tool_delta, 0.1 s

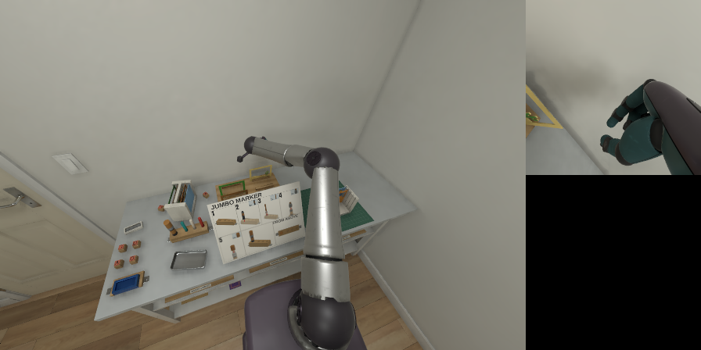R 18 610 793, 55 79 28, -36 -8 93, 3, tips 15 34 124, 16 61 125, 6 43 74, -10 40 66, -22 39 59. Base. Camera 856, 0 71 71, 100 0 0

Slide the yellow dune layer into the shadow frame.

R548522525499500499501t500500500i500501500m500500500r500500499l500500500 B500500500
